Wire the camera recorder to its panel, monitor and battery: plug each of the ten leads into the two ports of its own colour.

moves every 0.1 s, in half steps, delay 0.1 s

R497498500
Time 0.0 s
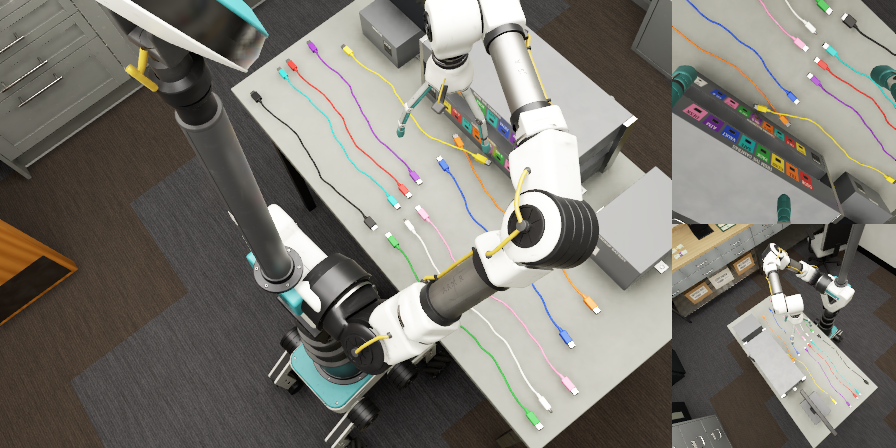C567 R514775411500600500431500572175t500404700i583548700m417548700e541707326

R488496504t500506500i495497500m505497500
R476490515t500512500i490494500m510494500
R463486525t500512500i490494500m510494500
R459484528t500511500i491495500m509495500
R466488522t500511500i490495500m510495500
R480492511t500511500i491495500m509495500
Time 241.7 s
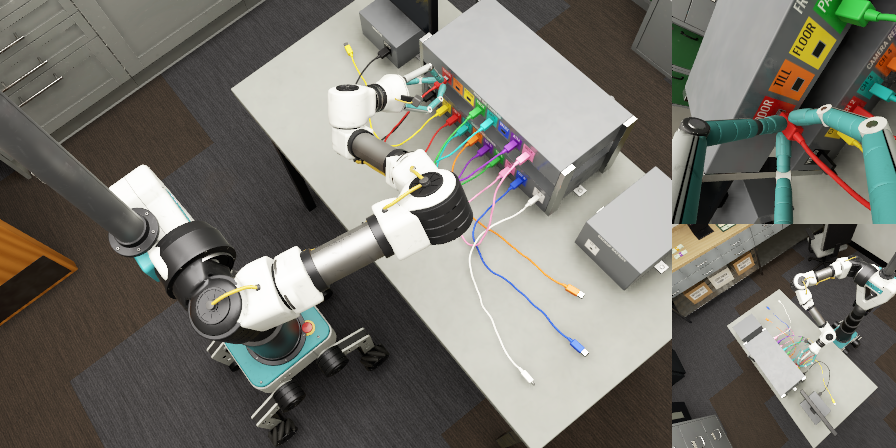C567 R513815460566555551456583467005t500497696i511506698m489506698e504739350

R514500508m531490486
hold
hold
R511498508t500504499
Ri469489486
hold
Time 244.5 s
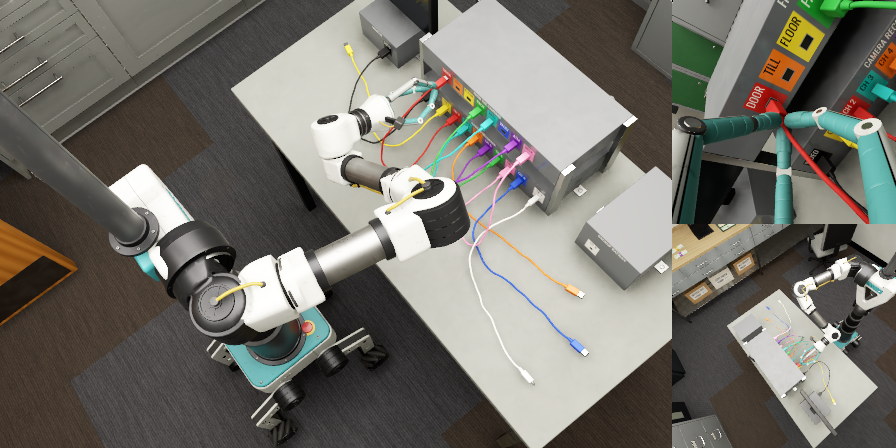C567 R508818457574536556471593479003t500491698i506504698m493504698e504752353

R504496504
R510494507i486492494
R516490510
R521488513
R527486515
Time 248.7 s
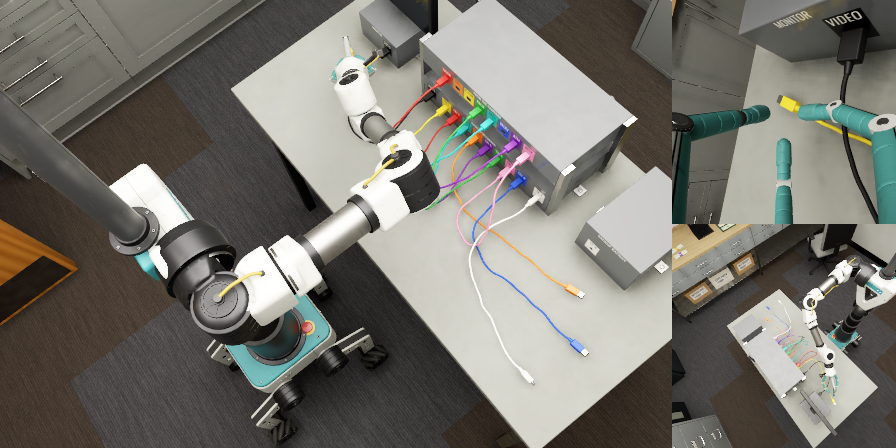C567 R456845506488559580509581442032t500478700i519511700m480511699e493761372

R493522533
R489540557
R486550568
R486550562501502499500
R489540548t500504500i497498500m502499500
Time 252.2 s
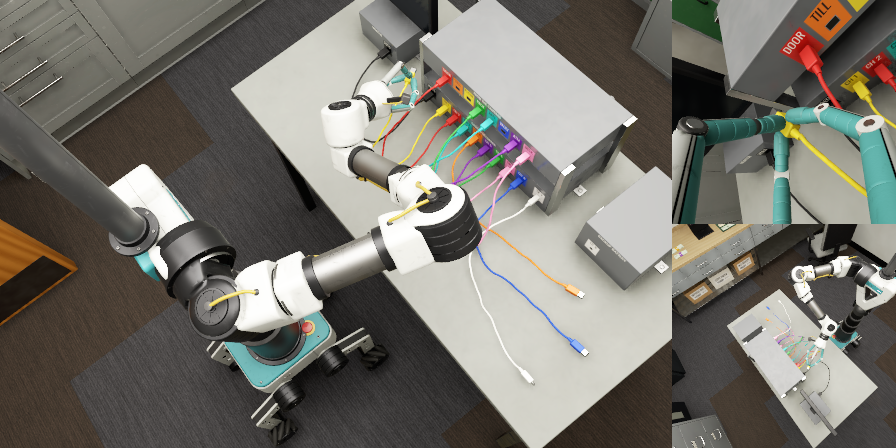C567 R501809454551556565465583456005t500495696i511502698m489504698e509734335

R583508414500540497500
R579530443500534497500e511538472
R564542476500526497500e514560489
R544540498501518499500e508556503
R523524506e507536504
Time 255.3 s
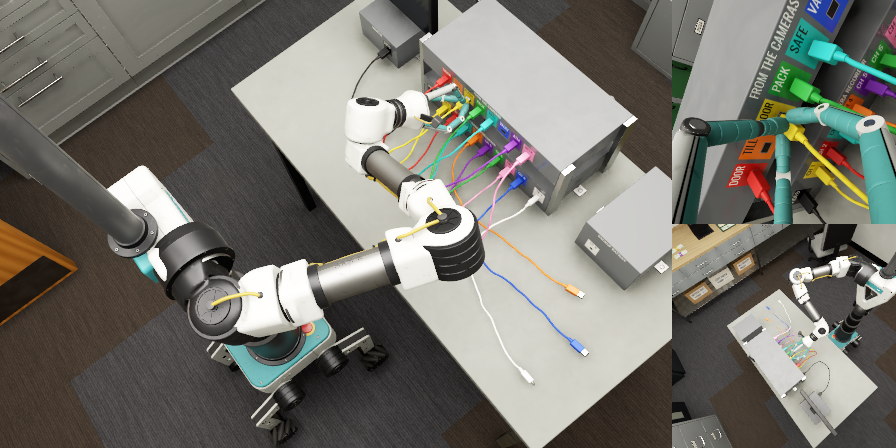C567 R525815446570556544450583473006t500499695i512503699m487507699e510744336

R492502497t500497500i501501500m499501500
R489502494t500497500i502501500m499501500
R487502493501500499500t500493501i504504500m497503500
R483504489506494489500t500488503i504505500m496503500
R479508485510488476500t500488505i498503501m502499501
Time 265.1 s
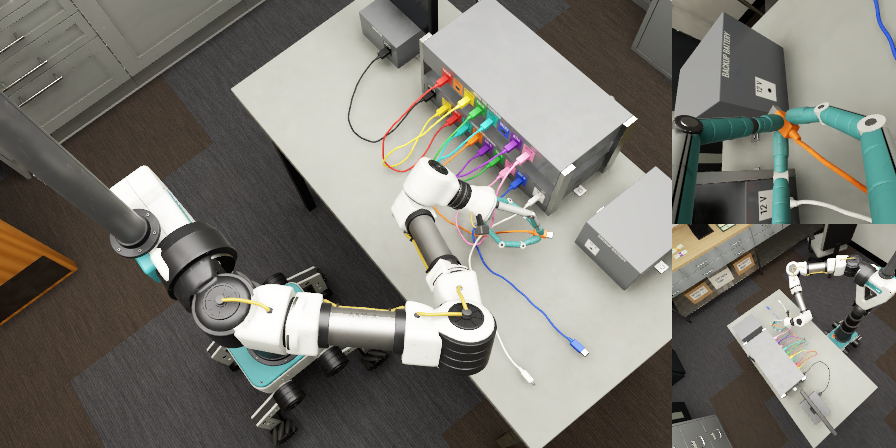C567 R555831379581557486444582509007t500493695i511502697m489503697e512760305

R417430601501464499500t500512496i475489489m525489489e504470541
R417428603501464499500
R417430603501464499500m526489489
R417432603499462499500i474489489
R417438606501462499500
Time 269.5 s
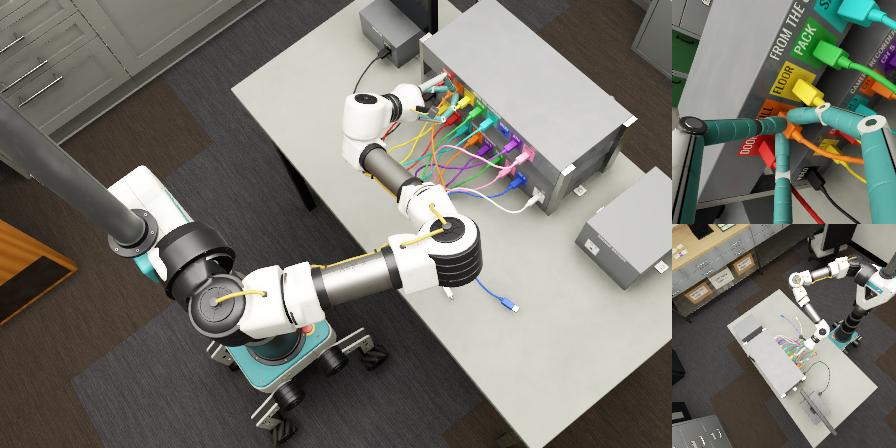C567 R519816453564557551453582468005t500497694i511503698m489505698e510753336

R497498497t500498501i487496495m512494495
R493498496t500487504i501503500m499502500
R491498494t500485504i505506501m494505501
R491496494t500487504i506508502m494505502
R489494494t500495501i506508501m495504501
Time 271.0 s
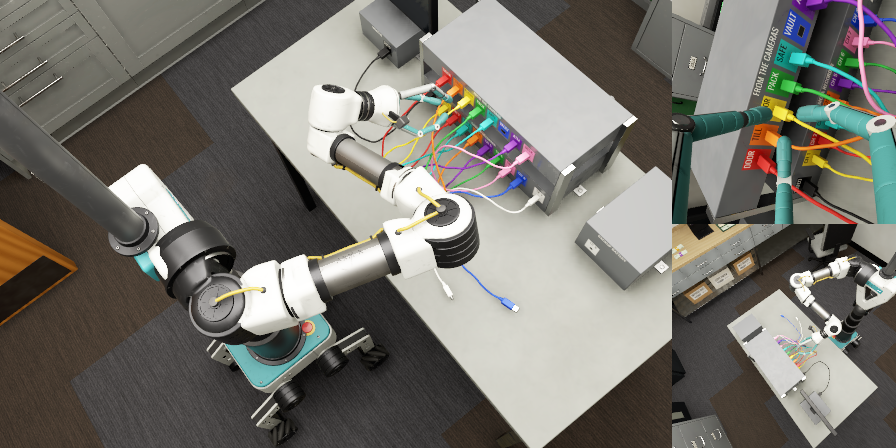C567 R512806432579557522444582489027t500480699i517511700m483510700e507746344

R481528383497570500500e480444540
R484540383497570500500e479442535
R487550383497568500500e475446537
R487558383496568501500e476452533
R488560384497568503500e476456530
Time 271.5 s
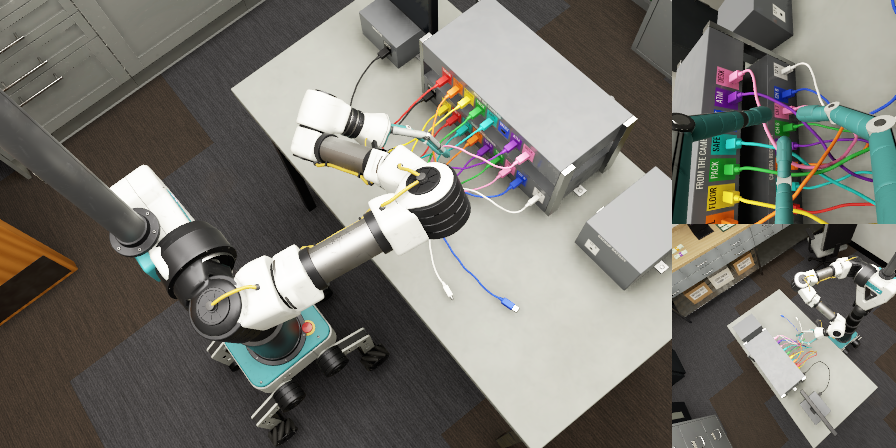C567 R510815404580557480445582517027t500480699i517511700m483510700e502734353

R488564387499566501500e477456526
R491562387499566501500e486474514
R493564385499566501500e506504491
R493564388500566503500e521532473
R493568391500564503500
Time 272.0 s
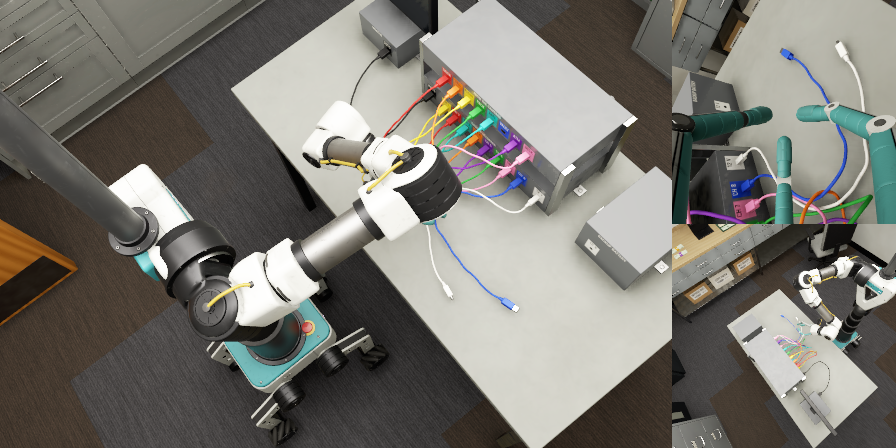C567 R507831374557558442461582542027t500480699i517511700m483510700e501731355

R495568408500556503500
R496568428500548503500
R497560455499536501500
R499548476500524500500
R497528492500512500500
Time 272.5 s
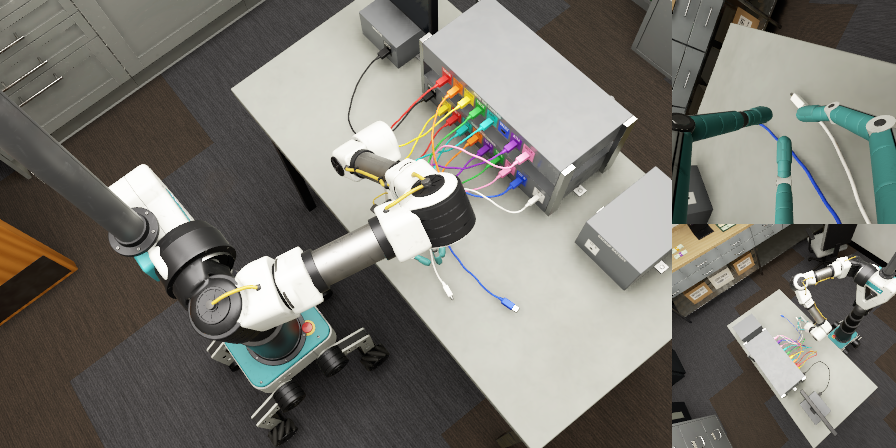C567 R505844361537558427474581552027t500480699i517511700m483510700e505742349

hold
hold
hold
R504510487
R514524472
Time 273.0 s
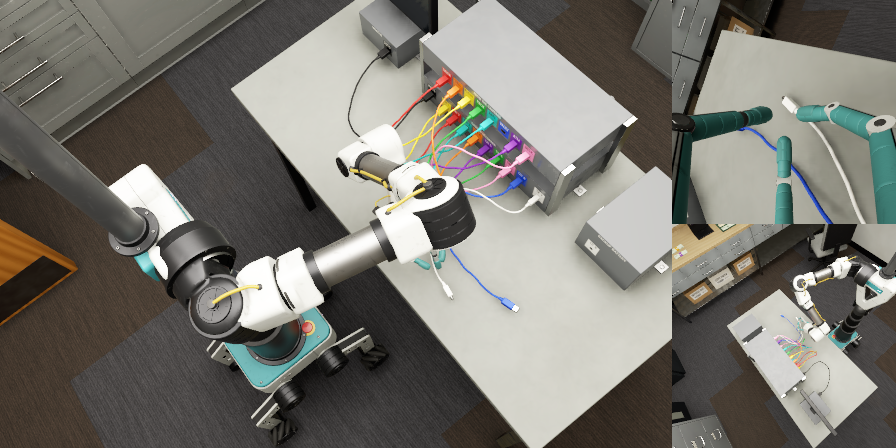C567 R505845360536558427474581552027t500480699i517511700m483510700e506743348

R522542452
R527550442
R524548445
R517538458t500502501i497498500m502498500
R508524477t500501500i496497499m503498499
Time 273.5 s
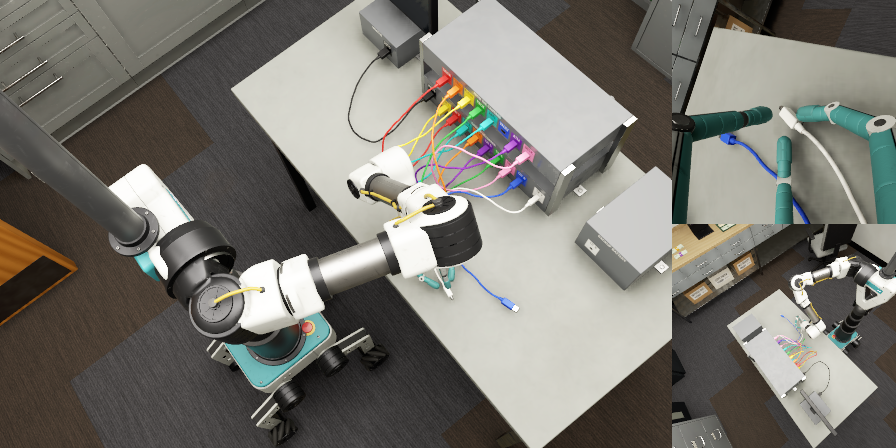C567 R510855350536558427474581552026t500481699i517510700m483510700e509749341

R503512492t500508498i489493496m511494497
R499504499t500504500i496497500m504498500e500498500
Rt500503501i498499501m502499501
R497498500t500502501i503502501m497502501
Rt500505500i502502500
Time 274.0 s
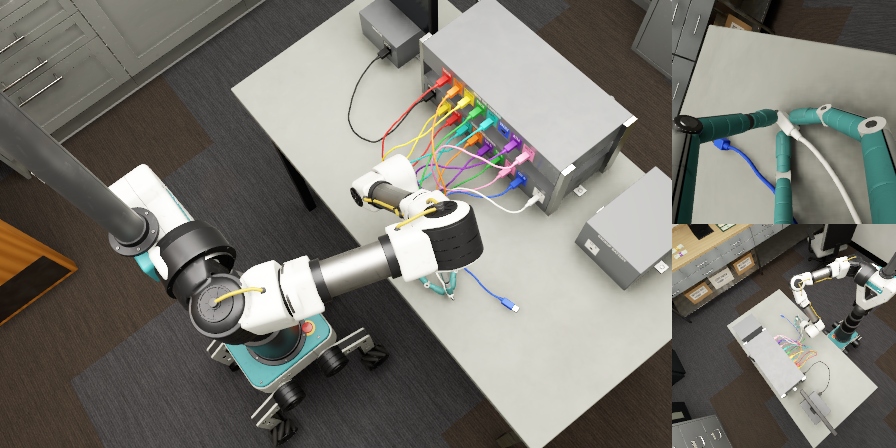C567 R511857348536558427474581552014t500488700i512506699m488506699e509749341

Rt500503499i495498499m504498499
Rt500509496i485492495m514493495
Rt500516493i475487490m524487490
Rt500518492i473486487m527486487
Rt500514494i473487487m527487487
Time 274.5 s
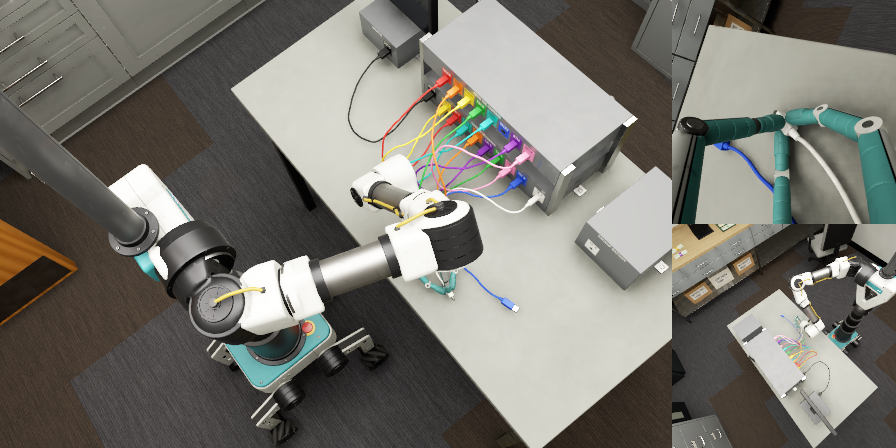C567 R511857348536558427474581552003t500496696i509503699m490503698e509749341

R497496500m528488487
R497484500501496499500
R500468500500490500500i472488486
R506444500500478500500t500512496
R520428500500466500500
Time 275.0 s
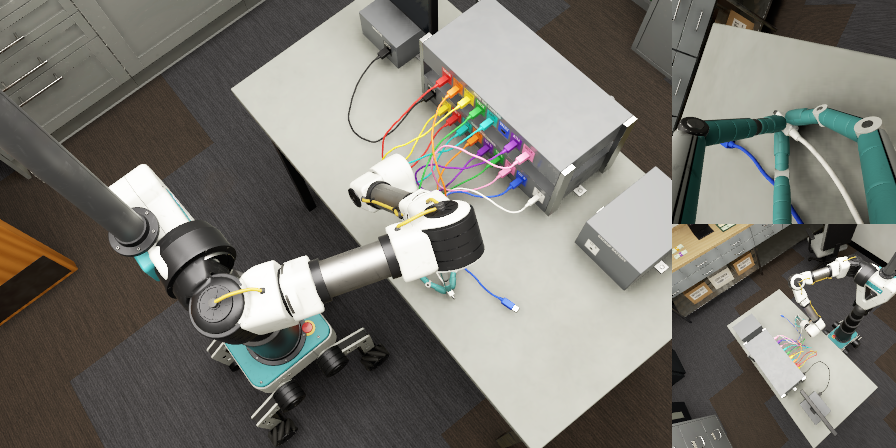C567 R512853349540559429471581551003t500496696i509503698m490503698e509746340

R541420501499450499500
R565422500499438499500
R583434501499428499500e508450407
R593444500499422499500i472489487m529489487e515494354
R599456500499420499500e515536303
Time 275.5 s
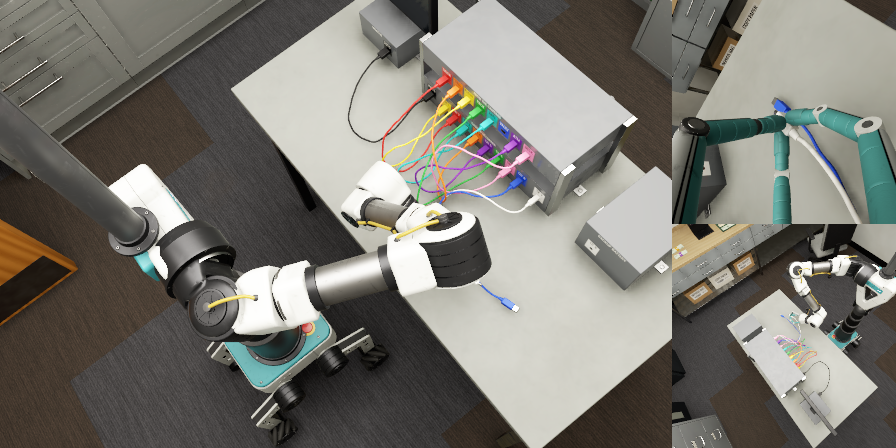C567 R528838351567558454452581533003t500496696i509503698m490503698e511734323

R602462497500420497500e499564268
R606470495501420496500t500511495i471489486e472570261
R609478495500418494500e447568261
R610492497501418493500
R612510498501416493500t500510496i471489486m530490486
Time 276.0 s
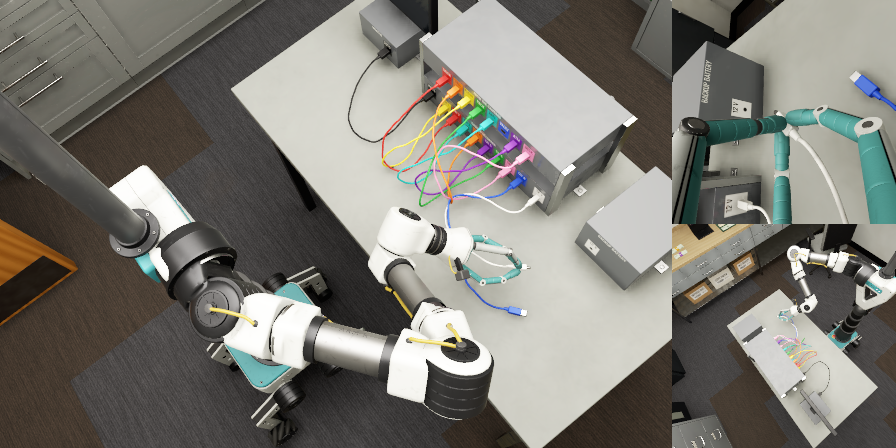C567 R555833354582558505442582498003t500496696i509503698m490503698e505746275

R612532498501418493500
R610550500500422494500
R602560505500432497500
R591560511501444499500e480550477
R569550515500460500500i470490486e489562489
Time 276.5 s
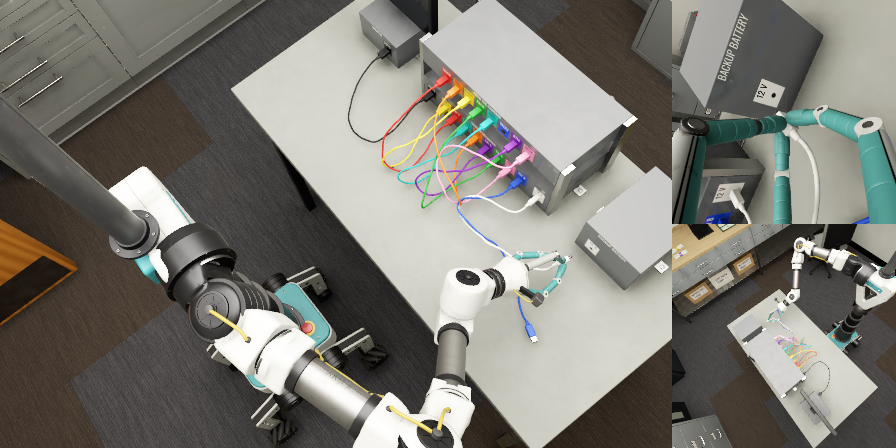C567 R577843358571555544453583471003t500496696i509503698m490503698e495754256

R551538514500474500500e496556499
R531520508500486500500
Rt500509497m531492486
hold
Ri472488486m531493486
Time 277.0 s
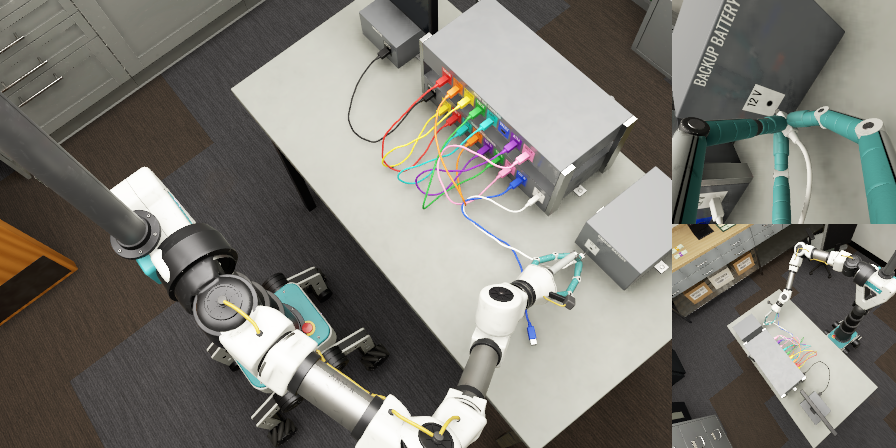C567 R582848360567555550456583467003t500497696i508505699m490503698e494761257

Rm532494486
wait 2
Rt500508497
R497494503m532494486
hold
R497494503500498500500
Rt500507498m533495486
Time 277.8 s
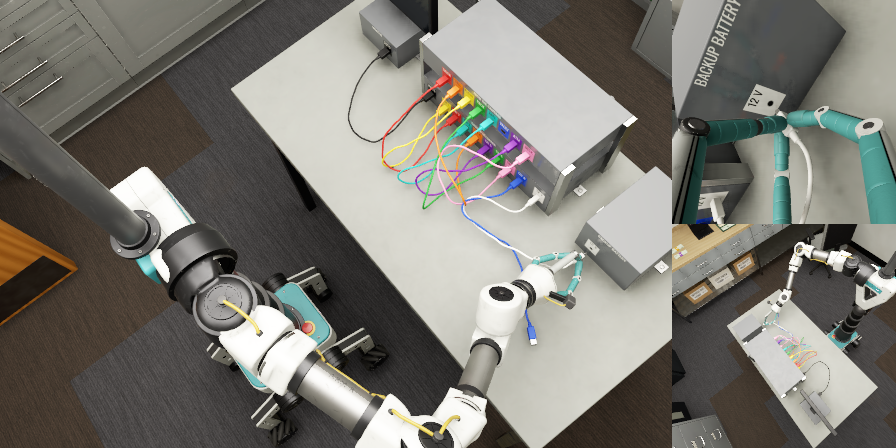C567 R582848360566555550456583467003t500497696i508505699m490503698e494761257

hold
Ri471487486
R501494501500496500500
R510494504500488500500
R516494504500484500500
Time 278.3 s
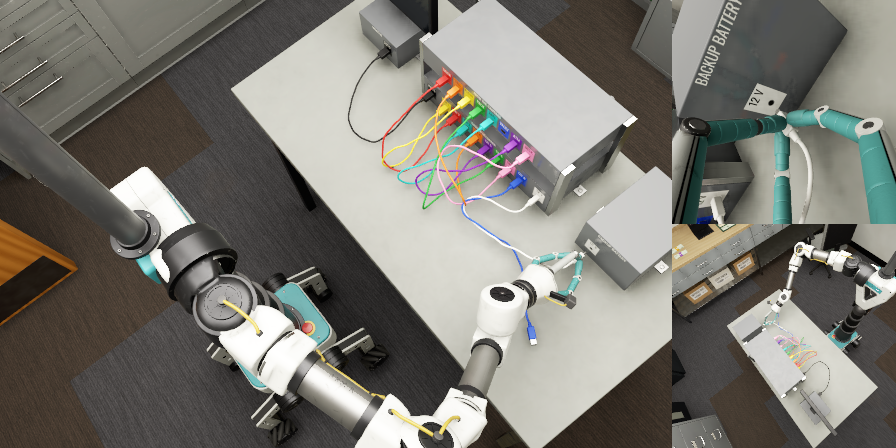C567 R582847361565555552457583465003t500496696i509504699m490504698e494761257

R514496506
R510496507t500507498
R507494510
R506494508m534495485
R504494507i471487485
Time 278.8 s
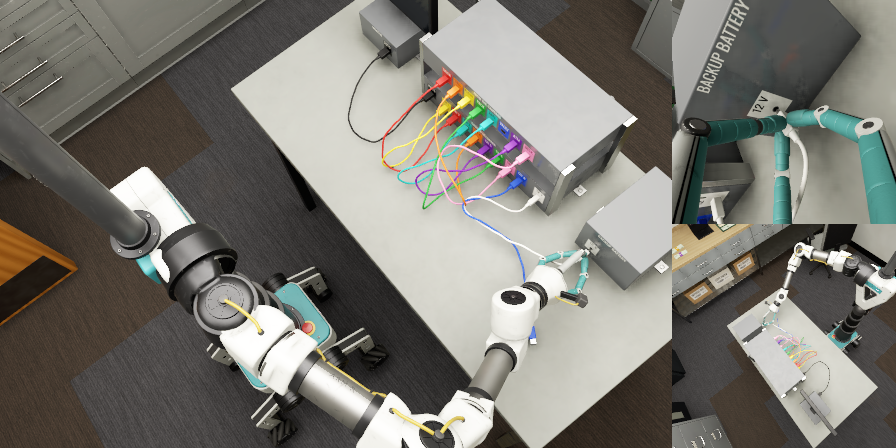C567 R585848362562556555458583463003t500497697i509504699m490504698e495761258

R504494507i471488485m534495485
R506494508t500506498
R507494510
R507494510i469490486m532492485
R509494511
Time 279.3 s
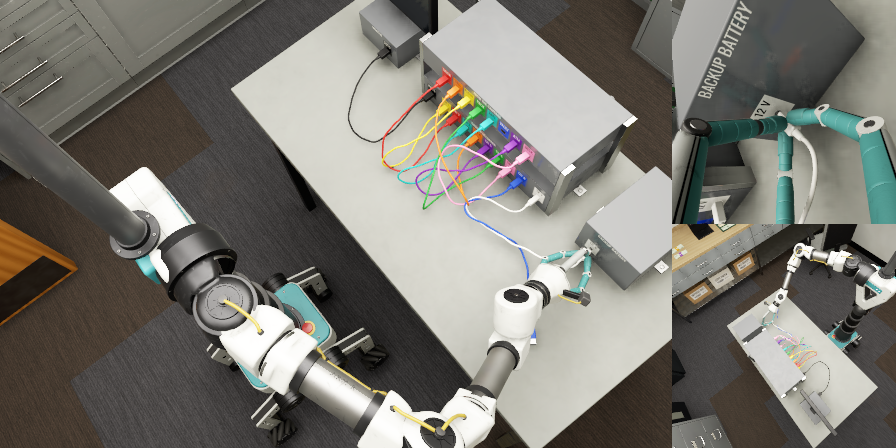C567 R586847362562556555458583463003t500498696i510504698m492507698e496761259

R510494513
R510494513
hold
Rt500503500i468490486m532489485
hold
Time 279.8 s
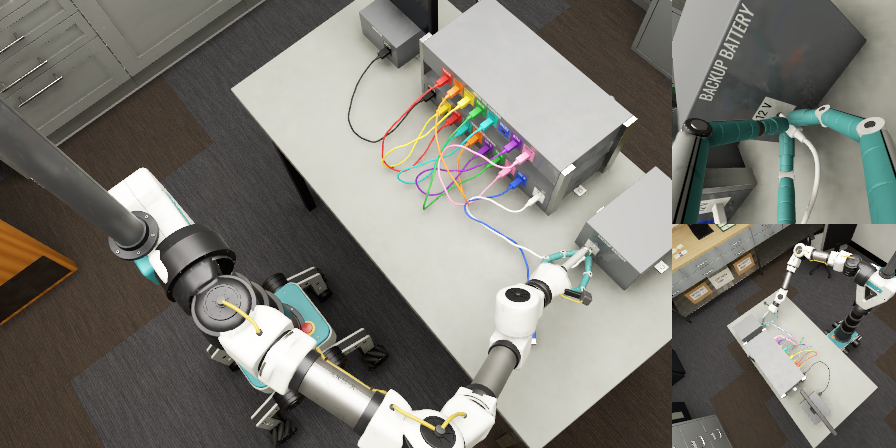C567 R587847363562556555458583463003t500499696i509505698m491509698e496761259

hold
R503496508t500501500i483495494m517494494
R500498506t500500499i500499500m501500500
R497498503t500499500i501500500m500501500
R493498501t500498500i501501500m499501500
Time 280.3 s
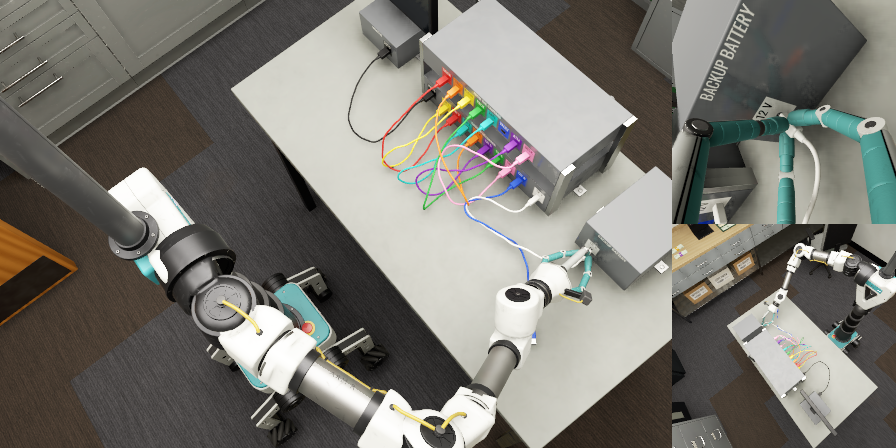C567 R587847363562556555458583463005t500499695i511505699m490509699e496762259

R492496497t500497501i501502500m499501500
R492496497t500497500i502502500m499501499
R492494497t500488502i506504500m494502500
R489494497501500499500t500486503i505503501m493502500
R487498496507500493500i503502501m494501501
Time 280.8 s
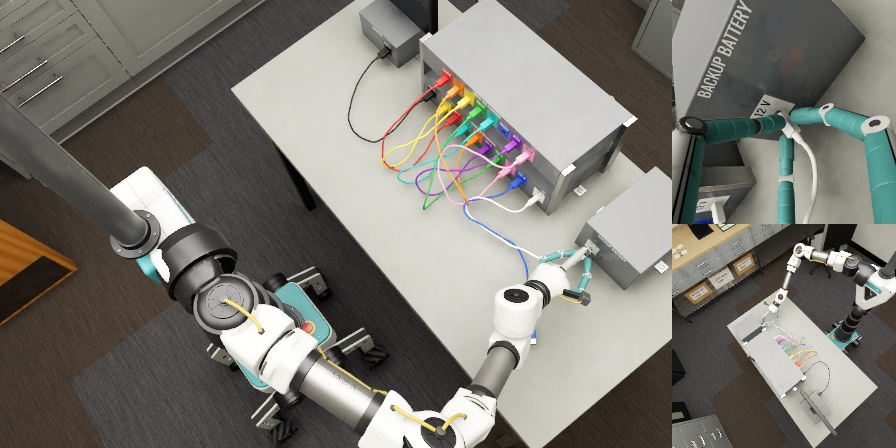C567 R586848362562556556458583463019t500489697i515508699m484511699e495762258

R484504493513502484500m499499500
R484510487518502479500m502498500
R483512486523500474500t500499500
R482512487524500473500
R479516490525498472500
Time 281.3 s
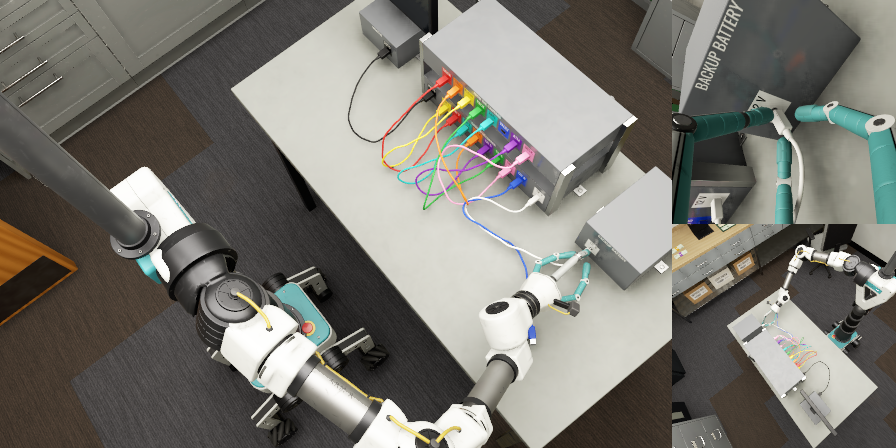C567 R584849359570538561471593475026t500481699i517509700m483510699e491770255

R477512494521498476500
R483506497513498484500
hold
R494496503503500497500
hold
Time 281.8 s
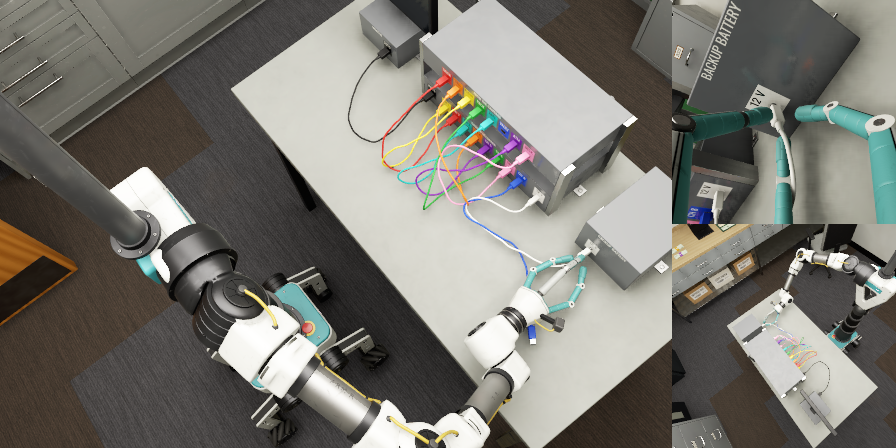C567 R582850359573524564482597484025t500481699i517509700m484509699e491774256

R496498501
hold
R492496506500506500500t500504500i496498500m503499500
R484496516500522500500t500503499i494497498m505498498
R482498518497530500500t500502500i497499500m502499500
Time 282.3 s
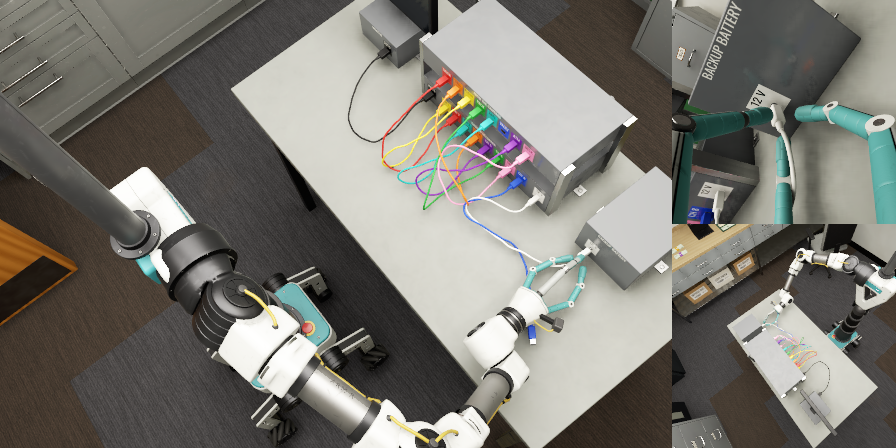C567 R582850359574524563482597485021t500483699i515508700m485508699e491775256

R486500511497526500500t500503501i496498501m503499501
Ri498499501
Rt500504500i496498500m503498500
Ri497498499
Rt500507498i491495497m508495497
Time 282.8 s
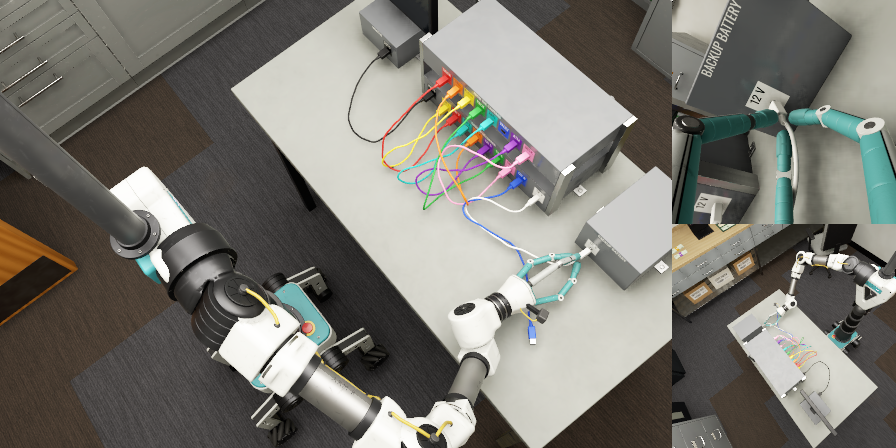C567 R581850360582524552480597487010t500488699i509505699m490506699e491778258

Rt500502500i499499500m502499500
R496496501t500504499i495497498m505498499
Rt500507497i490494496m508496497
Rt500509497i488493495m510495496
R499496501t500509497i488492495m510494496
R501496504t500510497i486492494m511494495
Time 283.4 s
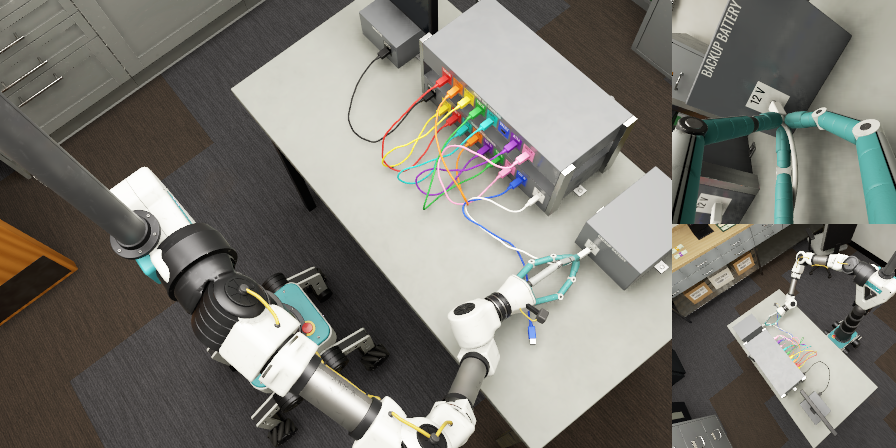C567 R581850360582524552480597487002t500491698i506504699m494503698e491778258

R506494506t500511496i485491493m513493494
R509494508t500512496i484490493m514492494
R511492508500496500500
R514488506500490500500
R517486503500484500500t500511496
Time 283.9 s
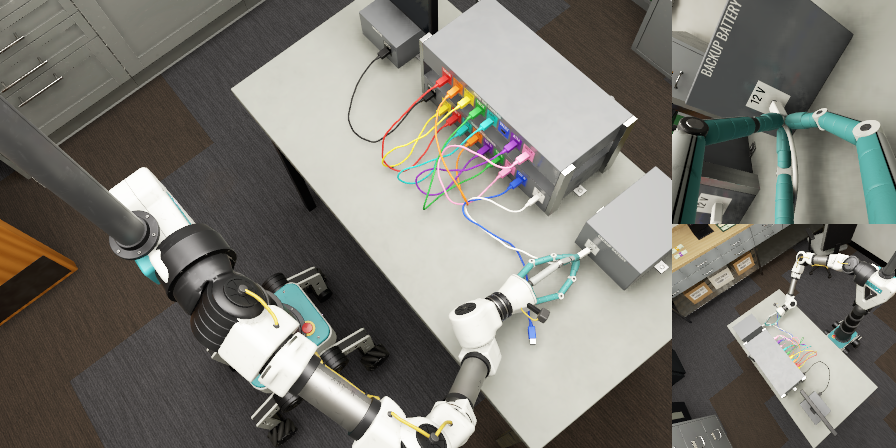C567 R581850361580525555480597486002t500493698i506505699m494505698e491778258

R523486506
R524486513
R523488517
R518490518
R521490521
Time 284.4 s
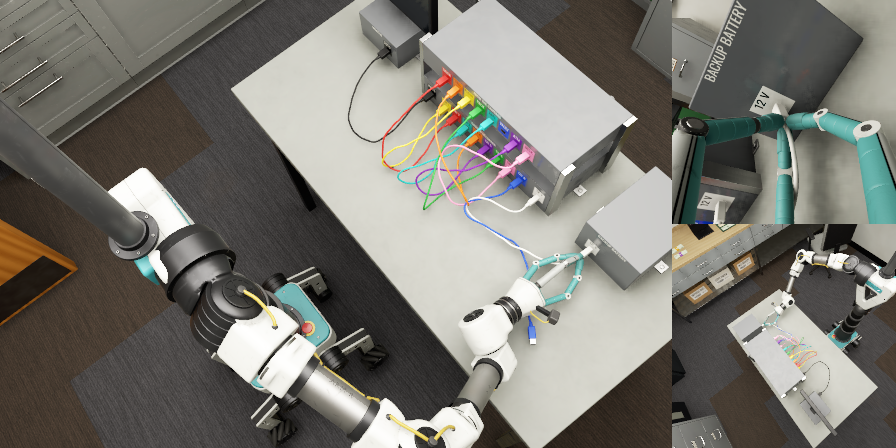C567 R583849361577525558480597485002t500494697i506506698m494505698e491776257

R523490523
R523490523
hold
hold
R507494510t500508498i485488494m513490495
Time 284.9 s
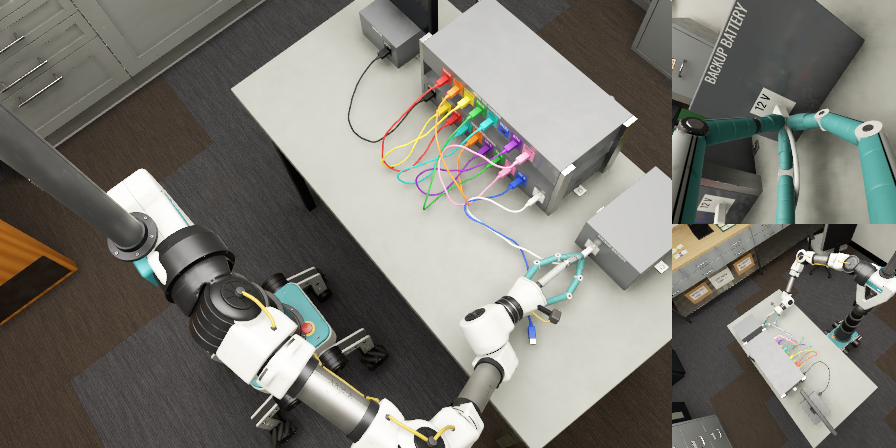C567 R583849361577526558480597484002t500495697i506507698m494506697e492777257

R494498500t500502500i493492497m506494498
R490498496t500493502i503499500m497500501
R490498496t500490502i508502501m492503502
R490496499t500490502i509503501m492504502
R489492497t500495501m492504502
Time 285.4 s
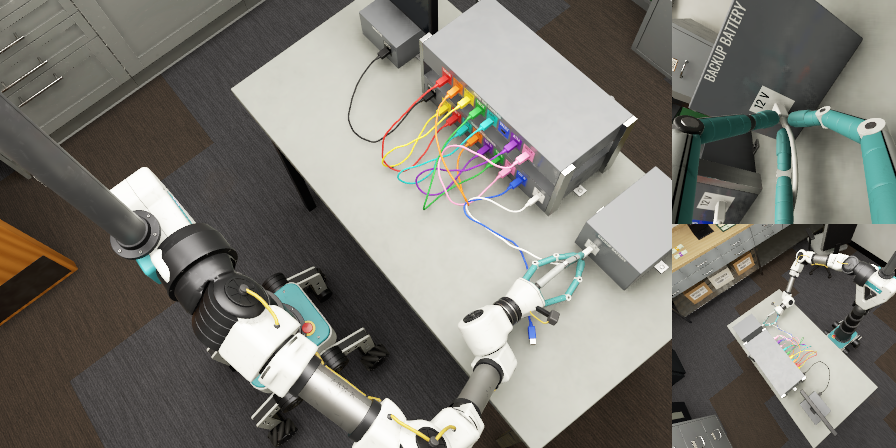C567 R582849360577525559480597485019t500483700i514508699m487508700e491776256

R487484496t500499500i502501500
R486476492t500498500i502501500m494503500
R483468492500508500500t500495500i504502500m493505500
R479460493499516501500m493504499
R472452492497532506500m499501500
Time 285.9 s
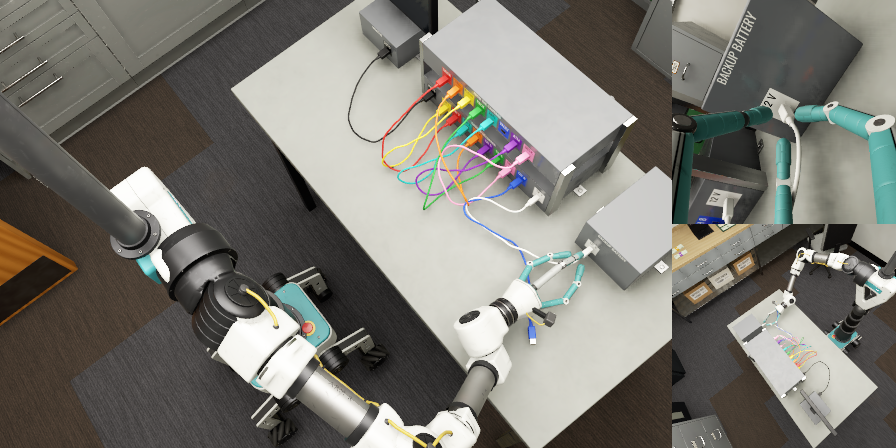C567 R580845359579525556479597486032t500479700i518510699m478513700e489774254

R465450487494546511500i501501500m503499500
R459462485492560517500
R458478480490570521500m502499500
R458490480492576523500
R460494480494578523500
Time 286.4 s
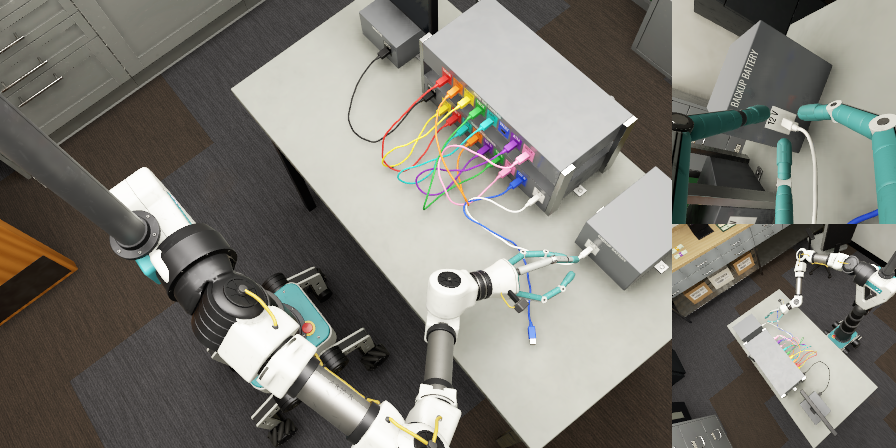C567 R573838352591539512461592496031t500478700i519511699m481511700e492777258

R460494480497578523500
R463492480500580520500
R463492480503580517500
R467492482504578513500
R473492485504564510500e517530582
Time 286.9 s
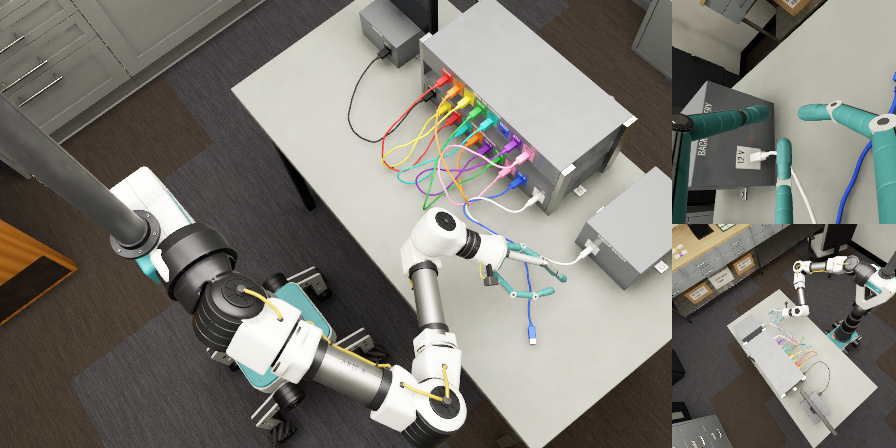C567 R565838344577552464453586522031t500478700i519511699m481511700e499789279

R479494493503546506500e524492561
R484494493501534504500e538438547
R490496490503528503500e544410538
R491494489503528503500e540406537
R490496487503528503500e531420537
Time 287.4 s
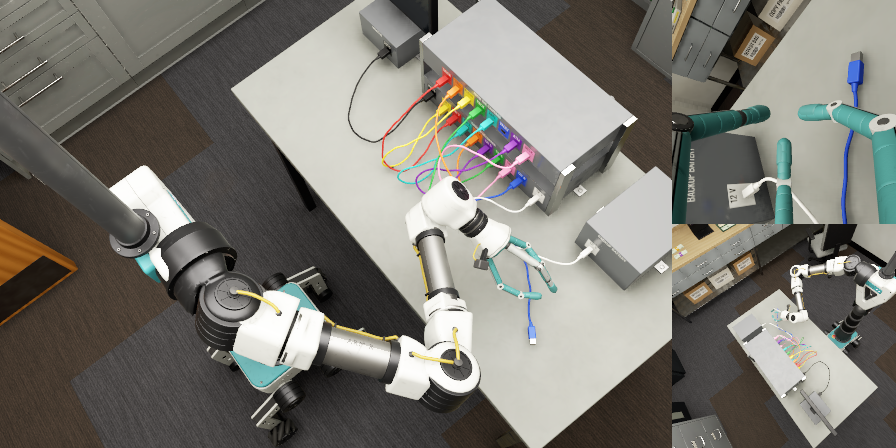C567 R561838341566554448458584534031t500478700i519511699m481511700e506778291

R484496484504542504500e531412554
R480498477504560504500e530408572
R479506476504568504500e523426576
R479518479504566504500e514450571
R484530484504552504500e507474555
